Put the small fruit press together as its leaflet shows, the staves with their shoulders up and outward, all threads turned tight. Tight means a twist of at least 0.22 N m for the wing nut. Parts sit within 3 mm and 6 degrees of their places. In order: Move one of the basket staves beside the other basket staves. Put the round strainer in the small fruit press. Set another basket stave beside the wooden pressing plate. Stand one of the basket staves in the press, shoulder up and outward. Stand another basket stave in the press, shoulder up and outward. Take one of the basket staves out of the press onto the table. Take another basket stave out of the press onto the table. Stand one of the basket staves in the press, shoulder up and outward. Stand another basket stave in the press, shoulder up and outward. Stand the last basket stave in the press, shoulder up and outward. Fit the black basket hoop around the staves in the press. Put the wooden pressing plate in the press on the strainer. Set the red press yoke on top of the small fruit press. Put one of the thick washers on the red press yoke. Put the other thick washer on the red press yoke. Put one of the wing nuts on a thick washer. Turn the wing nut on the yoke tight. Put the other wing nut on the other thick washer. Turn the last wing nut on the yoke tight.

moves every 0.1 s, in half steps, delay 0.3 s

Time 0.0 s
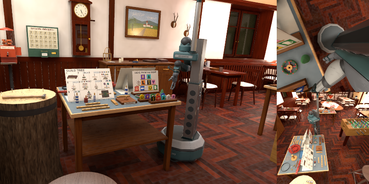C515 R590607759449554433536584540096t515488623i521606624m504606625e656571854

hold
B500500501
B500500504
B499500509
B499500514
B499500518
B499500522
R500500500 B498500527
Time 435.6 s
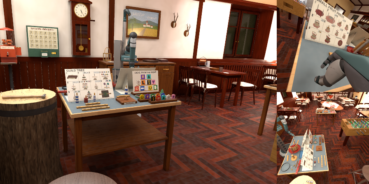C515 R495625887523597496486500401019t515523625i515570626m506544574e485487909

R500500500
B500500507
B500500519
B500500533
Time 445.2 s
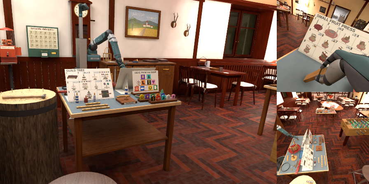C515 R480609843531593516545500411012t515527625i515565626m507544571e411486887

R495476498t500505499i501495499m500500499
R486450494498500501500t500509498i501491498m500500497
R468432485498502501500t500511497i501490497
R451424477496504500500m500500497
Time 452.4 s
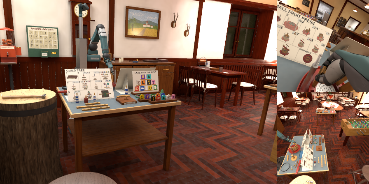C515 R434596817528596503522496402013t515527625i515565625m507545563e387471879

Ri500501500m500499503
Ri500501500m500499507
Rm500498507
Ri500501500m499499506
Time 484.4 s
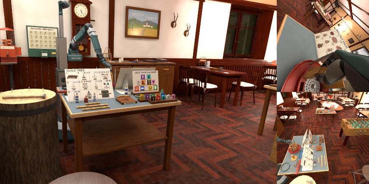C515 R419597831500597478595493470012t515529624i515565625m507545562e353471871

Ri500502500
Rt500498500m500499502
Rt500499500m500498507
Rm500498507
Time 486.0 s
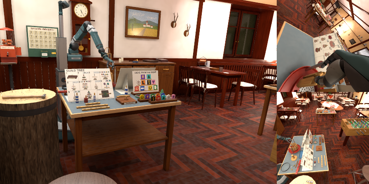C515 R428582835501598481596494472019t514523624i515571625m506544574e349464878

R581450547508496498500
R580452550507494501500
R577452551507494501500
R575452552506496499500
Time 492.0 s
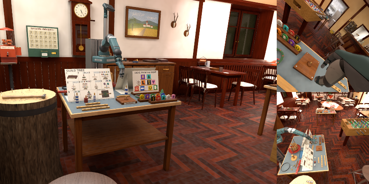C515 R465589710498600500537501407019t515523624i515571625m506543574e424504812

R487594533
R487588533
R489568528
R491544518
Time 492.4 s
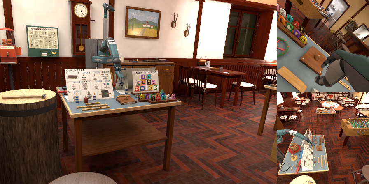C515 R463611715498600499537500407019t515523624i515571625m506543574e425511811

R495522509
R498512505500498500500
R500508504
R499504503500500500500
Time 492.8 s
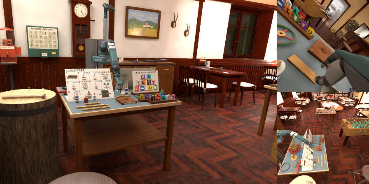C515 R461623720498600499536500407019t515523624i515571625m506543574e425515810

hold
hold
hold
R500518500
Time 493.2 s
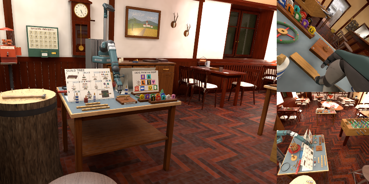C515 R460625721498600499537500407019t515523624i515571625m506543574e425515810

R499536503
R500542504
R499534503
R499520503
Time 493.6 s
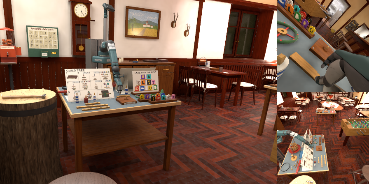C515 R460628721498600499537500407019t515523624i515571625m506543574e425518809

R500508500
hold
Rt501505500i500495500
hold
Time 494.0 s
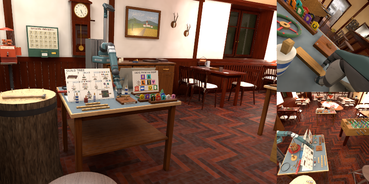C515 R460633721498600499537500407019t515523624i515571625m506543574e425522809

Rt501505500
Rt500505500i500494500
hold
Rt500501499i500498499
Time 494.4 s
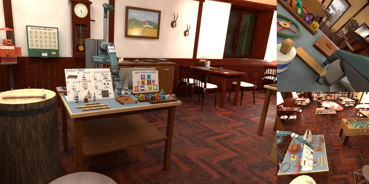C515 R460633721498600499537500407013t515527624i515567626m506543574e425522809

R498500501501498502500t500502499i500497499m500500498
R498494501m500500497
R497484499500500500500t500504499i500496499
R495468498m500500498
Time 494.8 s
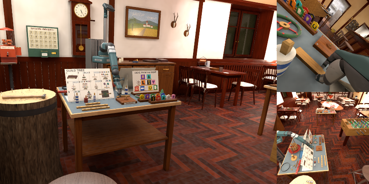C515 R460633721498600499537500407012t515528624i515566626m506543574e425522809

R495458498
R497454499
R503454501
R507452501
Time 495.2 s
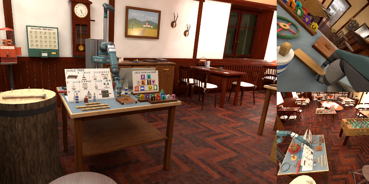C515 R459629721497600499537500407011t515528624i515566625m506544571e425517810

R511454504
R516460505
R520466508501500497500
R530470512503500496500
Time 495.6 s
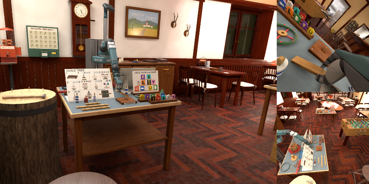C515 R460619721497600499537500407011t515528624i515566625m506544571e425508811

R538474515503500496500
R536482514503500496500
R527488509501500497500
R516494505501500497500
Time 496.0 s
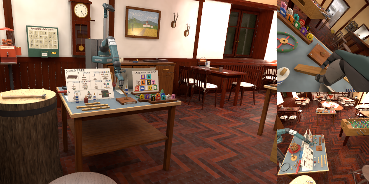C515 R466612724499600500538500407011t515528624i515566625m506544571e427504813

hold
hold
hold
R500472500t501508499i501493499m500500499
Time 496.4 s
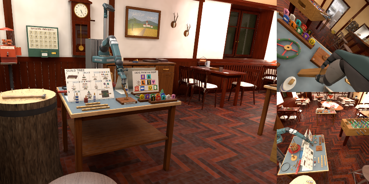C515 R470609725501600501537500407011t515528624i515565625m506544571e428503814

R500442500t501514496i502486496m500500497
R498414501t502520494i503481494
R496400502m500500497
R487394509496496502500i503481493m500500497
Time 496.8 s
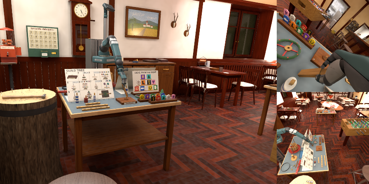C515 R470605725501600501537500407010t515529624i515565625m506544571e428498816

R471398519492492506500m500500497
R455406531488488508500t502519494m500500497
R444416541486486512500
R435426550485484514500i503482494m500501498
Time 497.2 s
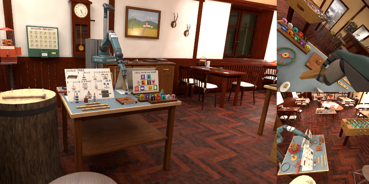C515 R468585727500600498539498408009t515530624i515564625m506544567e424483823

R429434555483484515500
R428438558482484518500
R429438560480482519500
R432438560481482520500
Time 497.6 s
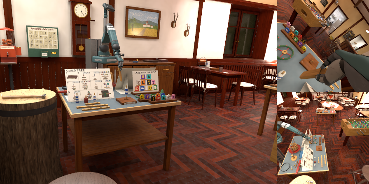C515 R456567735493599486549491413009t515530624i515564625m507544564e416465836

R433438562481484520500
R433438564482486522500
R438440564482486522500
R447448555483488520500
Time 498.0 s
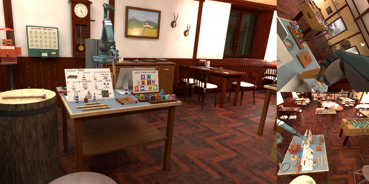C515 R440553747482594469560486422010t515530624i515564625m507545564e407452853

R459460543488490517500
R476478523494494510500
hold
hold
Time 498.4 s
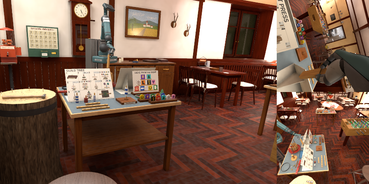C515 R428541759473585454570484430010t515530624i515564625m507545564e401445870

hold
R498498501500500500500
R498498501
B498500502
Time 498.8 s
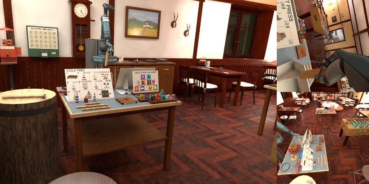C515 R426539761472583453571485431010t515530624i515564625m507545564e401445872

B494500509
B487500519
B479499528
R499498503 B472499537
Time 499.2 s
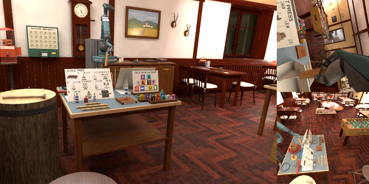C515 R426539761472583453571485432010t515530624i515564625m507545564e400445873

B466499545
B461498553
B456498562
R499500503 B451497567
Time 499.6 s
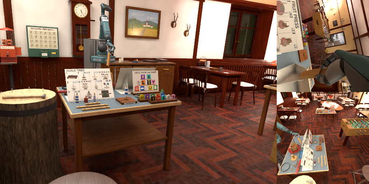C515 R430539771476583450578485439010t515530624i515564625m507545564e392445880

B448497572
R500500500 B445496576
B443496578
B441496580
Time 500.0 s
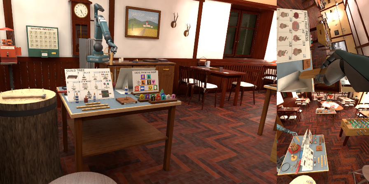C515 R436539790486583446588485455010t515530624i515564625m507545564e377445890

B441495581
B442495581
B444496576
B446496573
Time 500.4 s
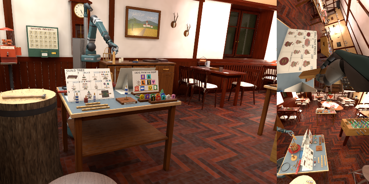C515 R436539815500583445596485477010t515530624i515564625m507545564e355445899

B450496569
B453497564
B458497556
B464498550
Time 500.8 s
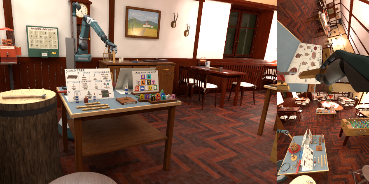C515 R431539839512583446599485500010t515530624i515564625m507545564e334445902

R502500499 B469498541
B476498532
B483499523
B490499513
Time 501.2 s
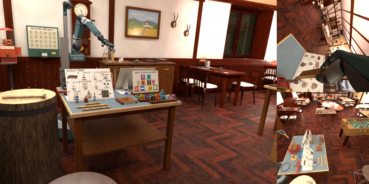C515 R424539855521583449598485516010t515530624i515564625m507545564e319445901

R502502499 B494499506
B489499503
B475499502
B460499498
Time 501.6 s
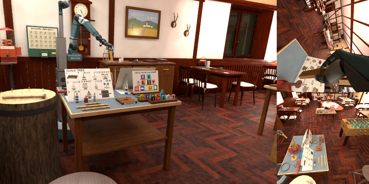C515 R421539860524583450596485522010t515530624i515564625m507545564e314445899

B449500495
B444500494
B446500495
B452500496
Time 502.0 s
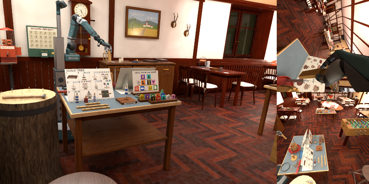C515 R410539856524583450596485523010t515530624i515564625m507545564e300445893

R503500501 B462500496
B476500495
hold
hold
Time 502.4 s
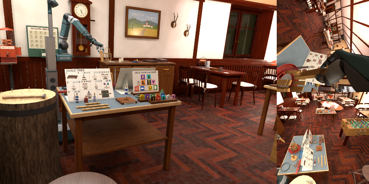C515 R390539845525583450596485523010t515530624i515564625m507545564e282445883

hold
hold
hold
hold
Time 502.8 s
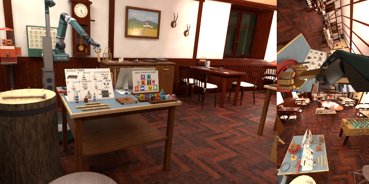C515 R387539842524583450597485522010t515530624i515564625m507545564e280445881

hold
hold
hold
R522516496503500505500
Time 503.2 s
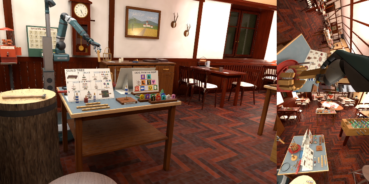C515 R387539842524583450596485522009t515530624i515564625m507545564e280445882

R547532490504498513500
R565546488507498519500
R576552487508498521500
R579556488508498521500
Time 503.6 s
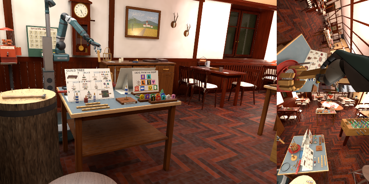C515 R390541842522585451597488522009t515530624i515564625m507545564e287446879

R580556490508498521500
R574554492508498521500
R562552494508500516500
R537554493504500509500
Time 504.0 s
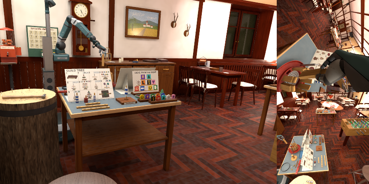C515 R406553839508590456597502523009t515531624i515564625m507545564e307456874

R513554494
R497554495500502500500
R493554495
R495556494
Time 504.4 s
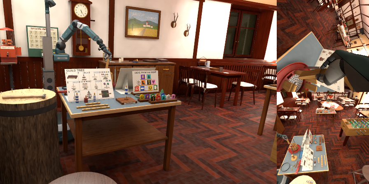C515 R416565837498592460596512524008t515531624i515563625m507545564e319466870

R495554494
R493544495499502498500
R494534496
R496522497
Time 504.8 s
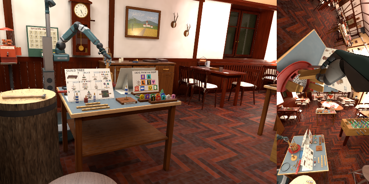C515 R415577836498592460597512523008t516531624i515563625m507545563e323470868

R499514498
R499506498
R500502500
hold
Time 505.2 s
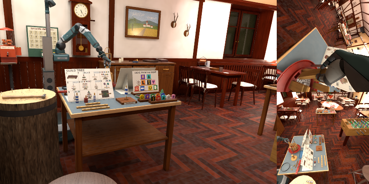C515 R414584835498592460597512522008t516531624i515563625m507545563e325473867

R500500500
hold
hold
hold
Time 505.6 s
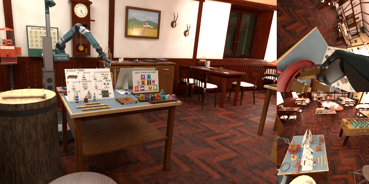C515 R414584835498592460597511522008t516531624i515563625m507545563e325473867

R489504505498500492500
R478508509493500481500
R468508511491500473500
R466510512490500471500
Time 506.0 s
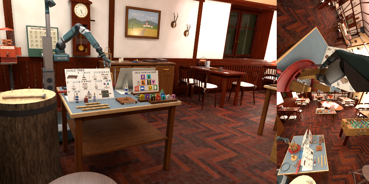C515 R414584835499592460597511522008t516531624i515563625m507545563e325472867

R471510510492500475500
R481508507494500483500
R488504504497500490500
R492502502498500496500
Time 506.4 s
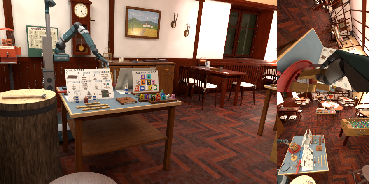C515 R408586837516588454597493522008t516531624i515563625m507545563e322469868

R496500500499500498500
hold
hold
hold
